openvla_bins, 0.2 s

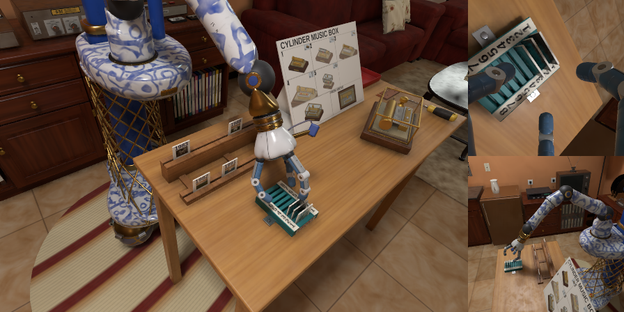R 119 77 617, 29 92 26, -40 37 -84, 71, tips 0 -44 146, 37 22 147, -38 22 146. Base. Camera 555, 7 -74 -67

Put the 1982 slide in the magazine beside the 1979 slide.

95 119 132 128 128 128 128 128 128 128 128 128 128 128 128 128 128 128 128
